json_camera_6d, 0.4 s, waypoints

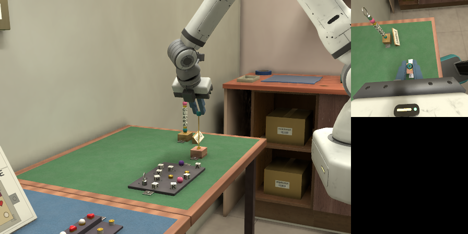R 74 -23 1362, 24 68 69, 92 7 -40, 15. Base. Camera 430, -2 -98 -22
{"arm": {"position": [0.074, -0.023, 1.362], "rotation": [0.320, -0.726, 0.608, 0.916, 0.071, -0.396], "gripper": 0.015}, "base": [0.000, 0.000, 0.000]}

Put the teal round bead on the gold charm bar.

{"arm": {"position": [0.074, 0.040, 1.375], "rotation": [0.320, -0.726, 0.609, 0.916, 0.073, -0.396], "gripper": 0.013}, "base": [0.000, 0.000, 0.000]}
